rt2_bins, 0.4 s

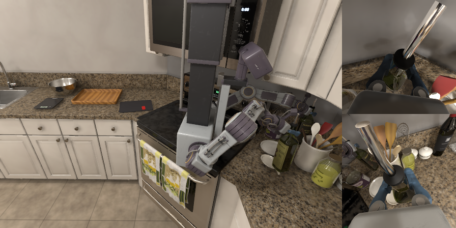R 443 21 303, 86 28 -42, 31 -95 1, 23. L 637 362 252, 77 48 -42, 53 -85 -1, 25. Base. Camera 82 -824 794, -24 84 -50, 96 28 1

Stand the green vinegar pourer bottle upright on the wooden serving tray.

0 128 128 128 128 128 128 254 85 101 138 128 128 128 255 128 128 128
